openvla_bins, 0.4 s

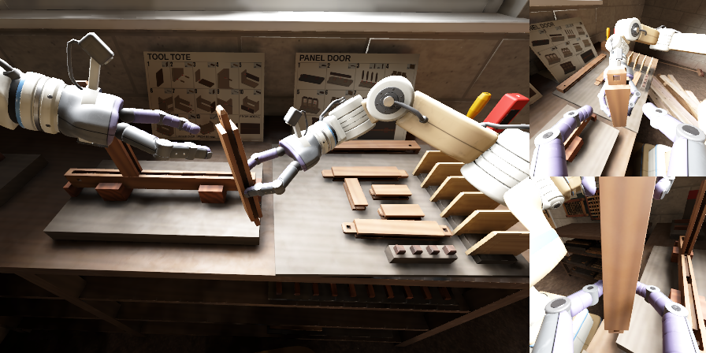R -32 13 413, -85 53 -7, -39 -53 75, 31, tips 0 -22 145, 0 26 146. L -103 -55 330, 83 14 54, 40 53 -75, 68, tips 0 42 146, 0 -42 146. Base. Head -8 44. Camera 502, 0 -71 -70

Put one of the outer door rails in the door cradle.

128 128 128 128 128 128 33 128 127 129 128 128 127 132 128 130 128 128 128 124 128 124 128 128 132 128 128 128 128 128 128
